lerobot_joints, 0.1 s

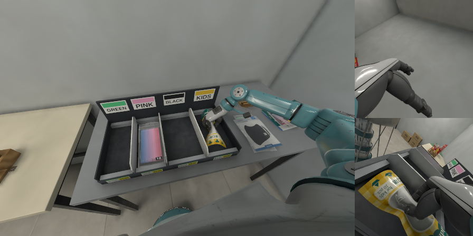R joints 45 64 -51 92 104 -67 -70, 431 -321 52, 0 0 -100, 14 99 0, 7, tips 15 27 124, 21 48 125, 4 51 125. L joints 140 62 -24 134 69 -115 136, 207 298 752, 83 -50 24, -45 -86 -24, 96, tips 15 12 123, 21 -106 124, 4 -106 125. Torso joints 340. Base. Head -20 48. Camera 131 -27 554, 63 -23 -74, -34 -94 0
{"right_j1.pos": 45.0, "right_j2.pos": 64.0, "right_j3.pos": -50.7, "right_j4.pos": 91.7, "right_j5.pos": 104.2, "right_j6.pos": -66.7, "right_j7.pos": -69.7, "right_grip.pos": 8, "right_thumb_x.pos": 15.4, "right_thumb_y.pos": 27.2, "right_thumb_z.pos": 124.5, "right_index_x.pos": 20.6, "right_index_y.pos": 48.4, "right_index_z.pos": 125.0, "right_middle_x.pos": 3.9, "right_middle_y.pos": 50.7, "right_middle_z.pos": 125.2, "left_j1.pos": 140.0, "left_j2.pos": 62.0, "left_j3.pos": -23.6, "left_j4.pos": 134.2, "left_j5.pos": 68.8, "left_j6.pos": -115.1, "left_j7.pos": 135.9, "left_grip.pos": 100, "left_thumb_x.pos": 15.1, "left_thumb_y.pos": 11.9, "left_thumb_z.pos": 123.1, "left_index_x.pos": 21.2, "left_index_y.pos": -105.6, "left_index_z.pos": 124.3, "left_middle_x.pos": 4.1, "left_middle_y.pos": -106.2, "left_middle_z.pos": 125.3, "t1.pos": 340.2, "forward.pos": 0.0, "left.pos": 0.0, "turn_left.pos": 0.0, "pan.pos": -20.0, "tilt.pos": 48.0}

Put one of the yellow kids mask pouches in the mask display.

{"right_j1.pos": 44.9, "right_j2.pos": 63.9, "right_j3.pos": -50.7, "right_j4.pos": 91.6, "right_j5.pos": 104.2, "right_j6.pos": -66.6, "right_j7.pos": -69.8, "right_grip.pos": 44, "right_thumb_x.pos": 14.4, "right_thumb_y.pos": 8.2, "right_thumb_z.pos": 125.5, "right_index_x.pos": 22.6, "right_index_y.pos": 79.4, "right_index_z.pos": 129.0, "right_middle_x.pos": 3.9, "right_middle_y.pos": 79.7, "right_middle_z.pos": 128.3, "left_j1.pos": 140.1, "left_j2.pos": 62.0, "left_j3.pos": -23.7, "left_j4.pos": 134.2, "left_j5.pos": 68.8, "left_j6.pos": -115.1, "left_j7.pos": 135.9, "left_grip.pos": 100, "left_thumb_x.pos": 15.1, "left_thumb_y.pos": 11.9, "left_thumb_z.pos": 123.1, "left_index_x.pos": 21.2, "left_index_y.pos": -105.6, "left_index_z.pos": 124.3, "left_middle_x.pos": 4.1, "left_middle_y.pos": -106.1, "left_middle_z.pos": 125.3, "t1.pos": 340.2, "forward.pos": 0.0, "left.pos": 0.0, "turn_left.pos": 0.0, "pan.pos": -19.9, "tilt.pos": 48.1}
